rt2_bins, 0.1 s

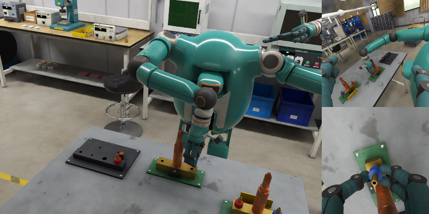R 504 29 77, 7 -2 -100, 97 -25 7, 15, tips 0 -18 145, 12 15 145, -12 13 145. L 133 241 449, 67 -72 -19, -73 -59 -34, 126, tips 0 75 145, 12 -74 147, -12 -74 147. Base. Camera 1267 120 681, -85 -25 -47, -31 95 6

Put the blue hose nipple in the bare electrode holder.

0 128 128 128 128 134 128 255 128 128 128 128 128 128 128 128 128 128 128 128 128 128 128 0 128 128 128 128 128 128 128 128 128 128 128 128
